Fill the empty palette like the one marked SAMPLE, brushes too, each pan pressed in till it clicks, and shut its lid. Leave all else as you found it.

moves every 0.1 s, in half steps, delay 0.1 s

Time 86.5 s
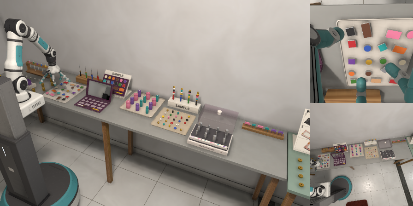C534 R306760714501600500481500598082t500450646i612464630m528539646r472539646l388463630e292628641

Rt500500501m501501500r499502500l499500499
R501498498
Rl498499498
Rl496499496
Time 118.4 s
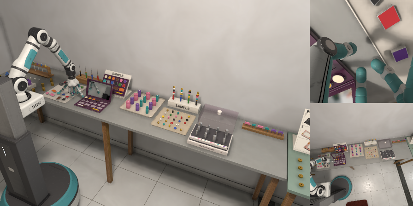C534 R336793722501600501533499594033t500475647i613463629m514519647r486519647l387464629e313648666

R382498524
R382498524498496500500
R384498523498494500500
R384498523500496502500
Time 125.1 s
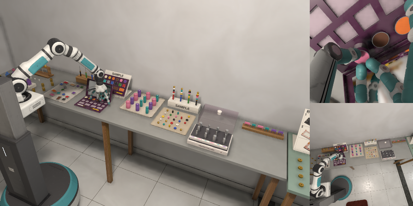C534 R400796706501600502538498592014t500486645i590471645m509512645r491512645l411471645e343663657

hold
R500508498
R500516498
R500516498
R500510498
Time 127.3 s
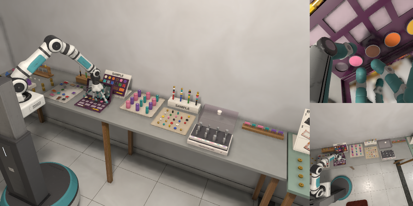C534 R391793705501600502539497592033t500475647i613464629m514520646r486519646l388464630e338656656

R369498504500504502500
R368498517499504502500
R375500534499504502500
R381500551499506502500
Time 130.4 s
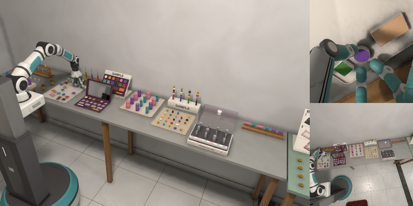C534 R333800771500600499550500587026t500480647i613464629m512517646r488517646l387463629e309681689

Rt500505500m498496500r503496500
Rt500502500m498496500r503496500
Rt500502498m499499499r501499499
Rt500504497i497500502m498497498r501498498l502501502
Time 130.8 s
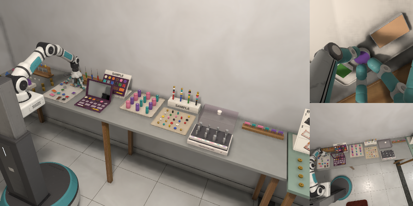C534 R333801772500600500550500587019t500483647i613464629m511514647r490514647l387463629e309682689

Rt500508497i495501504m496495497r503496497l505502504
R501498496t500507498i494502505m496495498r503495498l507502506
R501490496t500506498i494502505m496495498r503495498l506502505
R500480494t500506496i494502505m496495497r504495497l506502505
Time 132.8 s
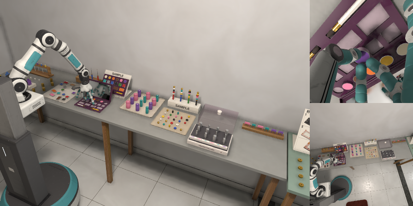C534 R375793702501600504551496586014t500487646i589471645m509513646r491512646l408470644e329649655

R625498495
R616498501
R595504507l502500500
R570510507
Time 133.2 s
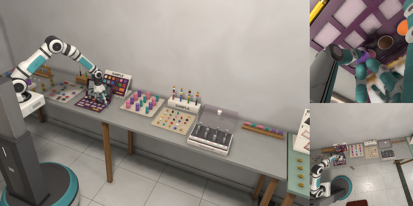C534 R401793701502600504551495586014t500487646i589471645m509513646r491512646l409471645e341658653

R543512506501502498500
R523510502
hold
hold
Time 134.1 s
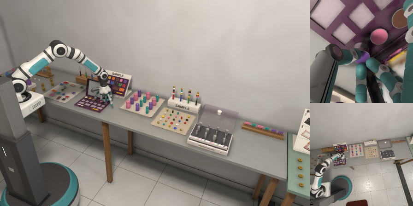C534 R410796702503600505551495586014t500487646i589471645m509513646r491512646l411471645e347665654

hold
hold
R499504494
R496510491
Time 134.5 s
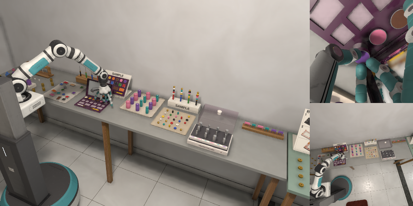C534 R410796702503600505551494586014t500487646i589471645m509513646r491512646l411471645e347665654

R496512493
R497512497
R500512498
R500516498
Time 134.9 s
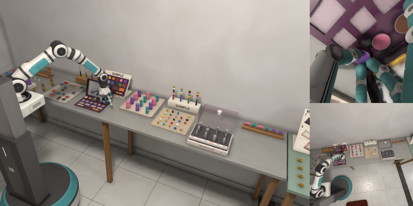C534 R409799701503600505551494586014t500487645i589471645m509513646r491512646l411471645e348667654

R498516499
R498522499
R498522499
hold
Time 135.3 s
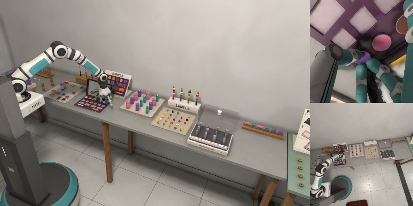C534 R409800701503600505551494586014t500487645i589471645m509514646r491513646l411471645e348667655

hold
R498510499t500504498i502500499m497495497r503496497l498499499
R498498499t500497500i511497494m501500499r499501499l491497495
R498490499t500489501i517495489m505506500r495507500l482494490
R498480499t500486502i515495490m506508501r494508501
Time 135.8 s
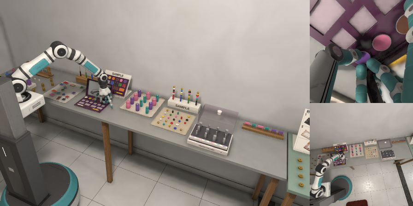C534 R409800701503600505551495586014t500487645i592470644m509514646r491513646l409470644e348667655

R489472499i512496491r494508501l487496491
R477470500i509497493l493498494
R453476504i507498494l496499497
R430482510498498500500l496499496
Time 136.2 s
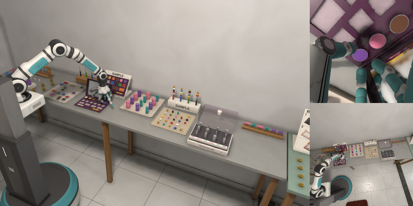C534 R407795702503600505551494586036t500474646i608465633m515521647r485521646l392465634e345663654

R403490514498494500500l496499496
R384496521498494500500l497499497
R375498528499494502500
R376498534499492502500
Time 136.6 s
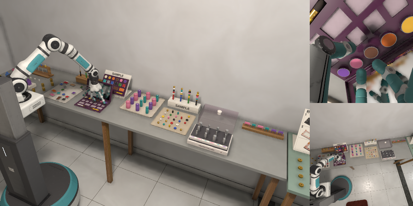C534 R388793705503600504549495587037t500473647i612464629m515521647r484522646l388464630e336655656

R380500539500490502500
R383500544499490502500
R385498552499490502500
R389498557499490502500
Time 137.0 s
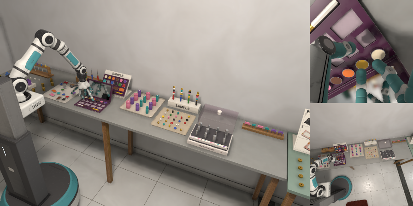C534 R358793715502600503542497591037t500473647i613464629m515521647r484522646l387463629e321649663

R392498563499492502500
R396498570499492502500
R401500575500490500500
R405500580500490500500
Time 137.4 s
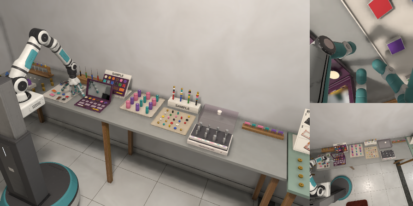C534 R338793728501600501537498593037t500473647i613464629m515521647r484522646l387463629e312650669

R410498585499492502500
R415496588499492502500
R423498588500492502500
R432500583500494502500
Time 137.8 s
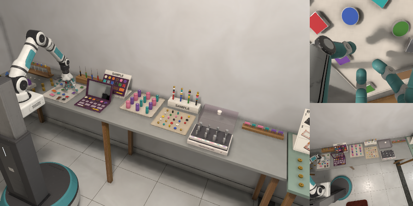C534 R318793747501600500531500595037t500473647i613464629m515521647r484522646l387463629e301657678

R447508567
R463516551502498501500
R479518530
R491514513
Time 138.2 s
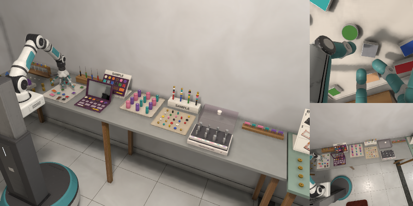C534 R306795762500600500528500596037t500473647i613464629m515521647r484522646l387463629e295666685

R498508500500500500500
hold
R501498498
hold
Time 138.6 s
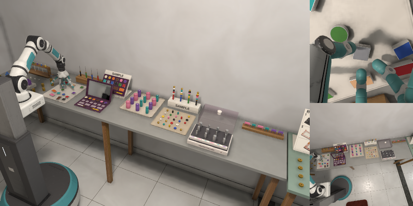C534 R304797764500600500527500596037t500473647i613464629m515521647r484522646l387463629e295669687

hold
hold
hold
R503496497
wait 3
R499510494500502500500t500503500m498496499r502498500
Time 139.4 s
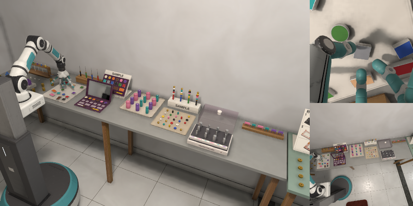C534 R305797764500600500527500596037t500473647i613464629m515521647r484522646l387463629e295669687

R498520492500504500500t500507500m496494499r504495500
R499518494t500510500m494491500r505492500
R501508498t500505500m497496500r505492500
Rt500505500m497496500r503496500
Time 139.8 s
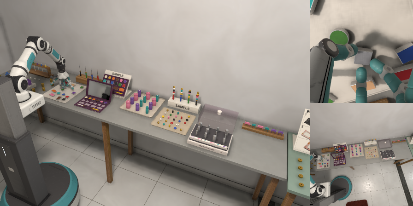C534 R304801764500600500529500596027t500479647i613464629m512517647r487518646l387463629e295670687

Rt500502499m499499499r501500500
Rt500506498i499500501m496496498r502498498l502501502
Rt500508496i496501504m494493496r504495497l506502505
Rt500509495i494502505m494492495r505494496
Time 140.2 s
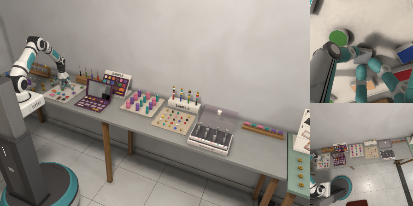C534 R304801764500600500529500596019t500483646i612464629m511515647r489514646l388464630e295670687

R501500496i494502505l506502505
R501494496i494502505m494493496l506502505
R503484495i494502505l506502505
R512464489500498500500i494502504l506502504
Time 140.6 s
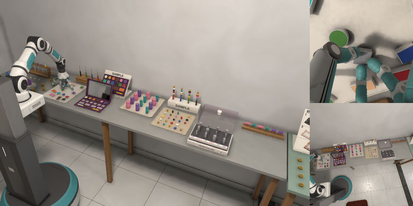C534 R304800764500600500529500596019t500483646i606466635m511514647r489514646l394466635e295670687

R523452478500494500500t500506497i494502504m496495497r503496498l506502504
R547452459502486500500i494502504l507502504
R569464439500482500500i493502504l507502504
R585470427500476500500i493502504m496494497l507502504
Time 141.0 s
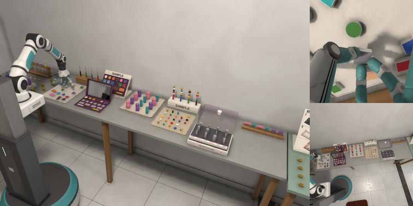C534 R310792759501600500524500597019t500483646i599468640m511514647r489514646l401468640e297662682

R590472423500472500500t500507497i494502503r504495497l507502504
R591474421500470500500t500508496i494502503m495493496
R591478419498468500500r505494496
R593488419498468500500
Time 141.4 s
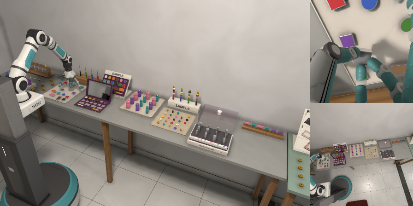C534 R328786743500600501504499600019t500483646i592470644m511514647r489514646l409470644e306652673

R593500421500468498500
R593510421500468498500
R591514419500470500500
R586520424500474500500
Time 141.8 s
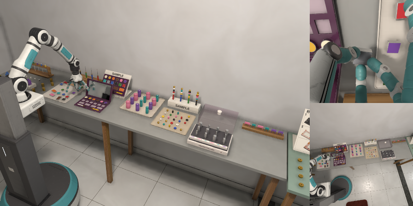C534 R348786726500600500480500598019t500483646i589471645m511514647r489514646l410471645e316648665

R580526432500480498500
R562532445498486499500
R545530460498490499500
R527524475
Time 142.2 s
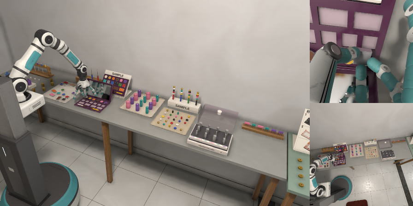C534 R365792711499600500465500594019t500483646i589471645m511514647r489514646l410471645e326650660

R513516486
R504506493
hold
hold
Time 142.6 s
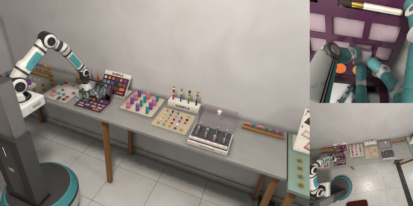C534 R369796708500600500463500593019t500483646i589471645m511514647r489514646l410471645e329653660

hold
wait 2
R498500500
hold
hold
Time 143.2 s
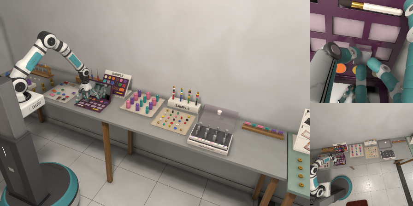C534 R369796708500600500463500593019t500483646i589471645m511514647r489514646l410471645e329653660

hold
R500504498502498500500
R499510496502496500500
R499512496500496500500
R500510498
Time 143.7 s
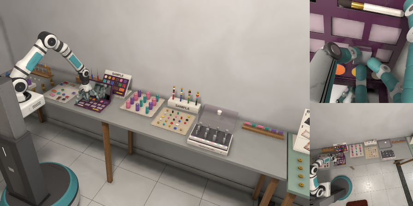C534 R369798708500600500461500592019t500483646i589471645m511514647r489514646l410471645e329654661

R500512498
R500514498
R500518498
R500524498
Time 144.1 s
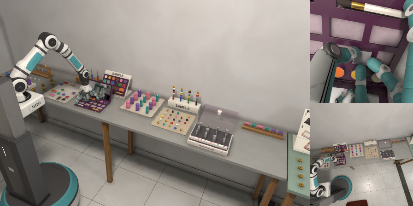C534 R369799708500600500461500592019t500483646i589471645m511514646r489514646l410471645e330654662

R499524496
hold
hold
R500510498t500507496i502499499m495494497r504496497l498500499
R500498498t500501499i511496494m499500499r501501499l489497494
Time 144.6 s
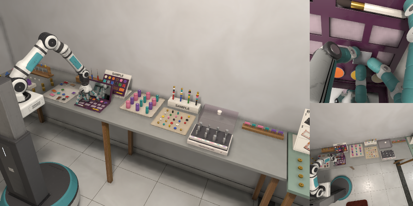C534 R369799708501600500461500592019t500483646i589471645m511514646r489514646l410471645e330655662

R500490498t500493500i513496492m503505500r497506500l482494488
R498482499t500491501i517495489m505508501r496508501l485495490
R492472500t500491501i515495489m505508501r495507501l488496491
R480472501i512496491m503505501l491497493
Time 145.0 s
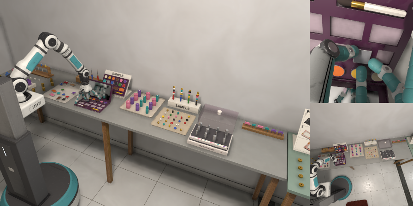C534 R369798708500600500461500592027t500478646i601467638m512517646r487518646l396466637e329654661

R457478509
R434484517
R410490527500498500500
R393496535
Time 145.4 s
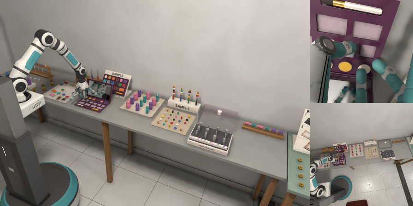C534 R360793710500600500461500592038t500473647i612463630m515522647r484522646l387464630e323649661

R388498545500498502500
R391498550500496502500
R395500560
R399500567500498502500
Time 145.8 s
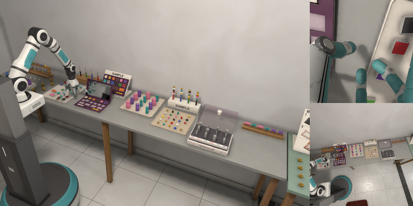C534 R337793720501600500459500591038t500473647i612463630m515522647r484522646l387463629e312647666

R405498574500496502500
R413498580
R418498585
R424498590500496502500
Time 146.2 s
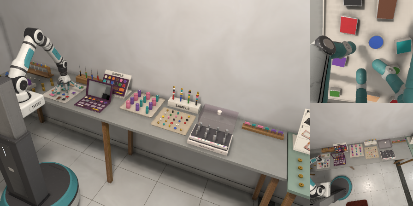C534 R316793737500600500457501590038t500473647i612463630m515522647r484522646l387463629e301652674

R432498596
R439498600502498500500
R449498600502498500500
R458500593
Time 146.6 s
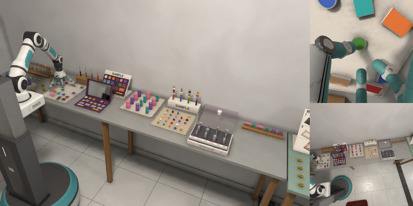C534 R300793758501600499455501589038t500473647i612463630m515522647r484522646l387463629e293662683

R468508576502498501500
R477516555
R489518532
R495514514
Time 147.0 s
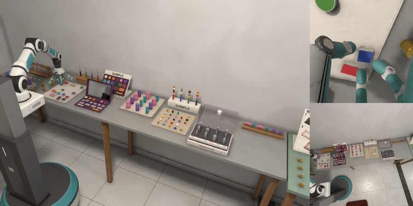C534 R292796776500600500454501589038t500473647i612463630m515522647r484522647l387463629e289677691

R499506502
hold
hold
hold
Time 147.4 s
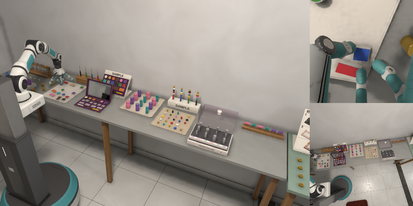C534 R292797777500600500454500589038t500473647i612463630m515522647r484522647l387463629e289679692

hold
hold
R503496497
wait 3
R501510498500502500500t500504500m498496500r502497500
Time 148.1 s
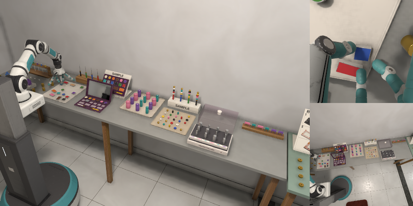C534 R292797777500600500454500589038t500473647i612463630m515522647r484522647l387463629e289678691

R501518498t500507500m496494500r504495500
R500516498t500510500m496493500r506492500
R500508498t500505500m496495500r503496500
Rt500505500m497495500r503496500
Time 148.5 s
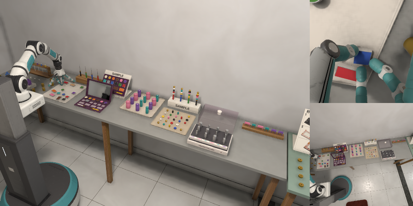C534 R292800777500600500455500589024t500481647i612463630m512516647r488517647l387463629e289680692

Rt500502499m498498499r501499499
Rt500506497i499500501m496495497r503496498l502500501
Rt500508496i496502504m495493496r504494497l505502504
Rt500509496i493502506m495493496r505494497l506502505
Ri492503506m495493496r505493496l506502505
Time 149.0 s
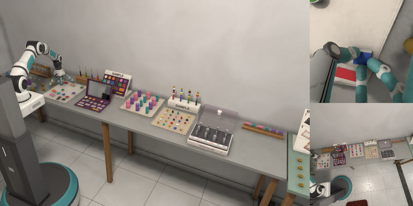C534 R292800777500600500455500589019t500483646i611464631m510514647r489515646l390464631e289681692

R503494495i493502506l506502505
R502484491i494502505l506502505
R508466482i494502504l506502504
R514454467500502500500l506502504
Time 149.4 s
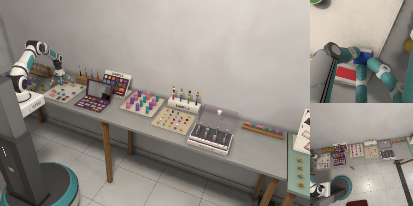C534 R292799777500600500455500589019t500483647i603466638m510514647r490515647l396466637e289679692

R530462439i498501501l506502504
R544480413l507502504
R556488397500502500500
R564490393
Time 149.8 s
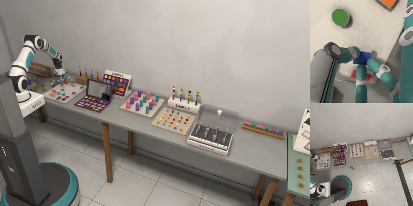C534 R298793765500600500456500590019t500483647i595469643m510514647r490515647l403469641e292665685

R570492393498502500500l504501502
R575492398498504500500
R583492405l504501502
R588494409500504500500
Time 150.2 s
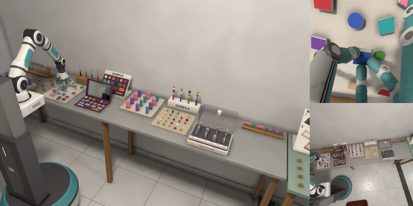C534 R313791742500600500458500591019t500483647i595469643m510514647r490515647l408470644e299653675

R594496414
R597498420498502499500
R603502426498504499500
R607506434
